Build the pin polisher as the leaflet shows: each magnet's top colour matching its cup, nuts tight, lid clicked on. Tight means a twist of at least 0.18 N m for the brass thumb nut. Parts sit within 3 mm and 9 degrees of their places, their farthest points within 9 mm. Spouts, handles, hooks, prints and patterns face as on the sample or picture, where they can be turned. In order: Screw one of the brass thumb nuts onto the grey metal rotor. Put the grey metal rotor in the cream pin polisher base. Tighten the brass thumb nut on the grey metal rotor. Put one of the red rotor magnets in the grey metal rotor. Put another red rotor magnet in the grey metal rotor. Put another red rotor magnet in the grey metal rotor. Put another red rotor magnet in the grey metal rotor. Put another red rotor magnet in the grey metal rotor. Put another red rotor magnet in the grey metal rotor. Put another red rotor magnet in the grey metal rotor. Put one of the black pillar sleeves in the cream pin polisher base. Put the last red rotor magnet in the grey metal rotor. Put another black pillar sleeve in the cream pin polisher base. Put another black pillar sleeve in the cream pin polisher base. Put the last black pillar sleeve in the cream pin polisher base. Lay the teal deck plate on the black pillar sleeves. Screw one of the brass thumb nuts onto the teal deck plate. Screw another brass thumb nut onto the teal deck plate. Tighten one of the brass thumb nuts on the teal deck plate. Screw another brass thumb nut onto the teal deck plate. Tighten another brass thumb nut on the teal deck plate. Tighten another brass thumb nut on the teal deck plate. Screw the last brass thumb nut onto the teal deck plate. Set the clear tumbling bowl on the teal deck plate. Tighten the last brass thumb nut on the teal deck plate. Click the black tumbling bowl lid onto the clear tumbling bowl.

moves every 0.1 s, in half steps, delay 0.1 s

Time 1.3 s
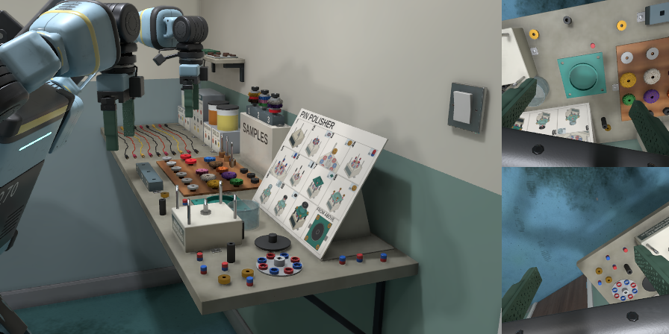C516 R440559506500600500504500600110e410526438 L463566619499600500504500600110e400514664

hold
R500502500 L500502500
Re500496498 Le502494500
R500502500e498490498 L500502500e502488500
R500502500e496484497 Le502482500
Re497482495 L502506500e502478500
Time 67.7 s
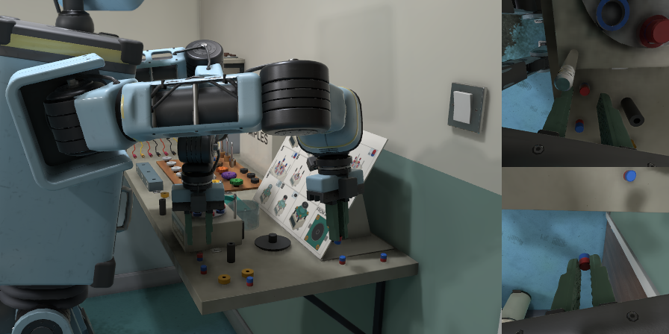C516 R545605504510599488577500564013e517528441 L473623533500600500599500510030e473531601

R490490535500416500500
R491490539500416500500
R492492545500414500500
R493492552502414500500
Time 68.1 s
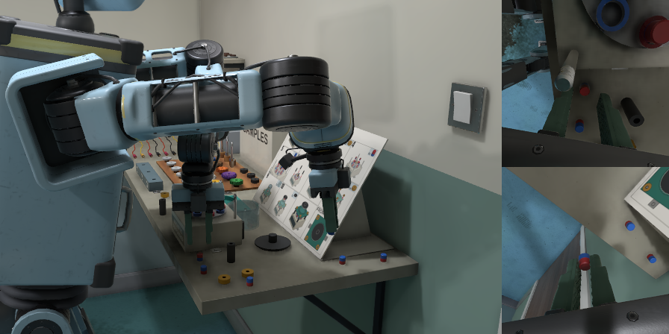C516 R543603512515599496523500597013e517527442 L473623533500600500599500510030e473531601

R495492554502416500500e504496523
R495492554500416500500
R493490554500414500500
R491492551500414500500
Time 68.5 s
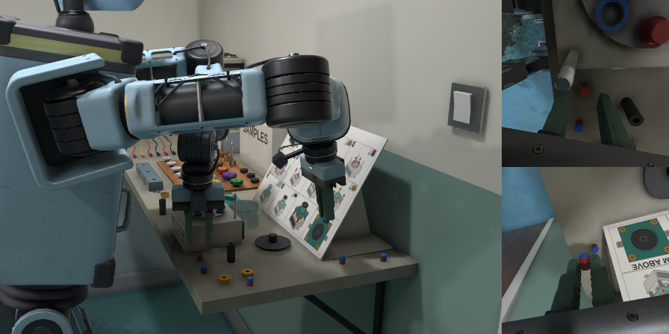C516 R542601524514599506460500592013e518527447 L473623533500600500599500510030e473530601

R492492549500418500500
R492492547500424500500
R494494536500440500500
R496496524500460500500
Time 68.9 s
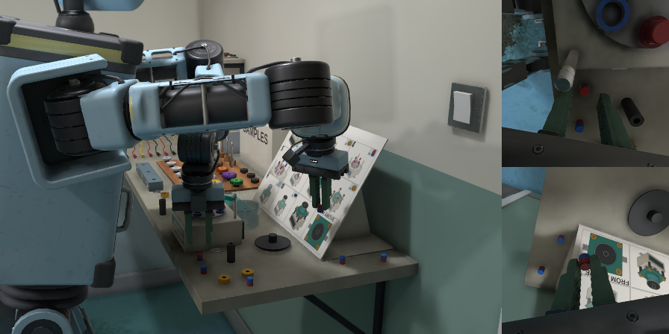C516 R540600534508599513415500553013e519529452 L473623533500600500599500510030e473531601

R498496512500480500500
R499498504
hold
hold
L501518496
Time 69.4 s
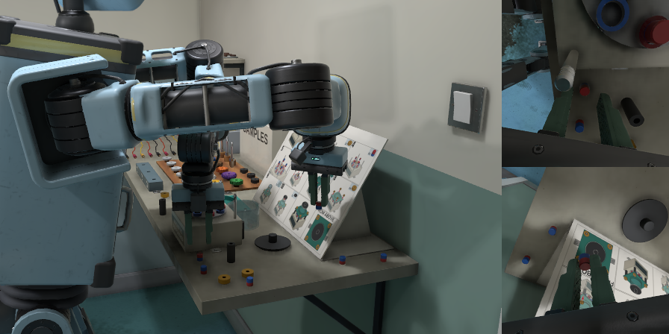C516 R540599536506599514409500542013e520530455 L473623533500600500599500510030e473531601

L501534492
L501536494
L500528498
L500516500
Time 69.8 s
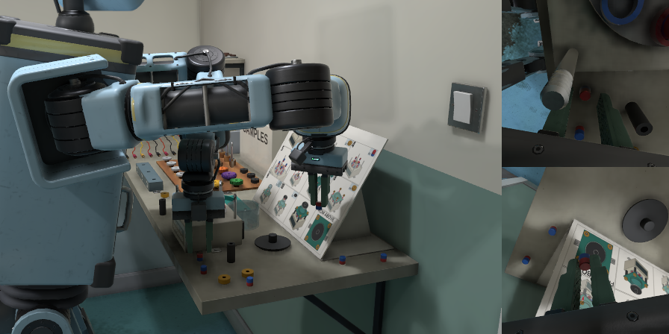C516 R540599536506599514409500542013e520530455 L474628532500600500599500510030e474535599

hold
L500500500
L500500500500500500480
L500500500
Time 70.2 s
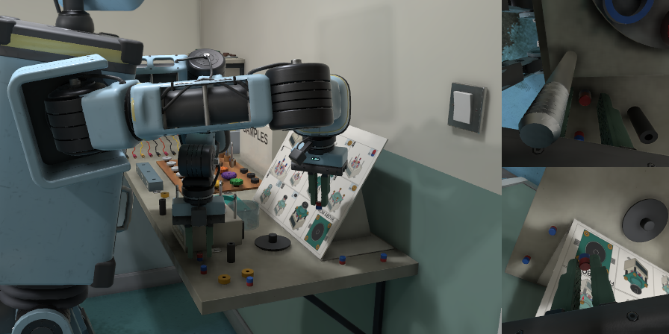C516 R540599536506599514409500542013e520530455 L474630532500600500599500510030e474536599

hold
hold
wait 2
L500480500
R498498500500498500500 L500456500
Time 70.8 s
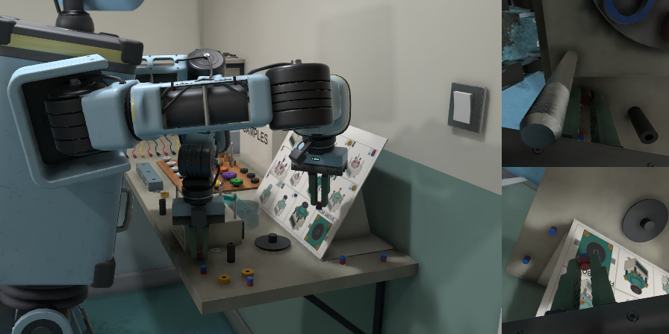C516 R540599536506599514409500542013e520530455 L474630532500600500599500510013e474536599

R484492497500496498500 L502426502e492446513
R466484494502496498500e496482485 L503404509500496500500e486432522
R441472490504492499500e494474475 L513396531500478500500e476430545
R419462487504488501500 L525402555500458502500e465438565
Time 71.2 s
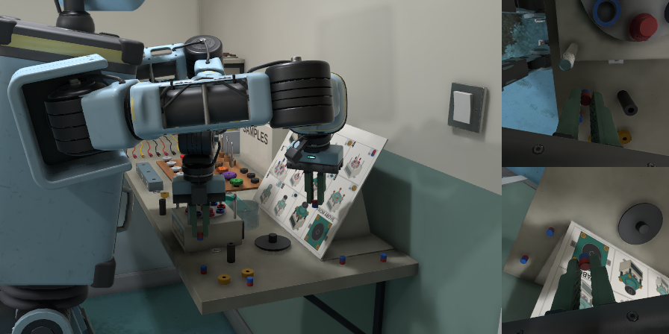C516 R536597536507599515408500540013e519528453 L474615533501600500599499511013e472526602

R407456485504486499500 L535412573500446502500
R403452486504486499500 L541422582500446500500
R396460491504484499500 L544434588500448500500
R392468502506482499500 L547442595500448500500
